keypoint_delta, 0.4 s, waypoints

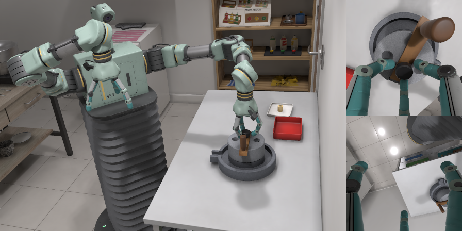R -276 559 1168, 0 100 0, 91 0 42, 142, tips 0 -82 147, 71 41 147, -71 41 147. L 192 798 1264, -1 100 0, -75 0 -66, 42, tips 0 30 147, 25 -15 147, -25 -14 147. Base. Camera 953, -6 48 88, 99 11 0

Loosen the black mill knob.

R500500500501500501501500501 L500500500492500558509500443t500497500i498501500m502501500 B500500500
